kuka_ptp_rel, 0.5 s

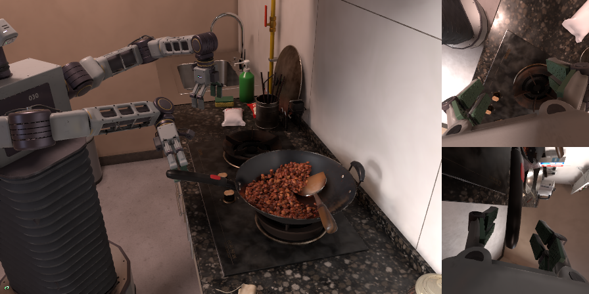R joints 101 -15 -106 67 -130 106 33, 647 122 197, 72 -53 -45, 26 -39 88, 75. L joints 138 86 -122 104 96 -104 18, 469 524 221, 0 0 -100, 0 100 0, 112. Torso joints 261. Camera 1324 -643 867, -49 71 -51, 84 55 -3

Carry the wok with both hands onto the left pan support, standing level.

R: PTP_REL {A1 -0.49, A2 1.25, A3 -0.87, A4 0.22, A5 -0.56, A6 -1.44, A7 -0.14}
L: PTP_REL {A1 0.03, A2 0.14, A3 0.04, A4 0.05, A5 -0.06, A6 -0.08, A7 -0.07}
